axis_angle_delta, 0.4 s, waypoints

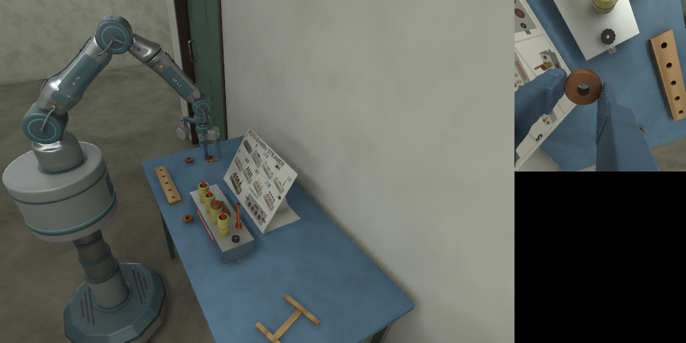R 576 -120 219, 1 1 -100, -72 70 0, 42. Base. Camera 203 -1251 1009, 39 70 -60, 88 -48 1

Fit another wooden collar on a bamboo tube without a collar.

position: -5.3 -11.1 2.9; rotation: -0.03 0.04 1.00 15.8; gripper: 3.3
base: 0.0 0.0 0.0
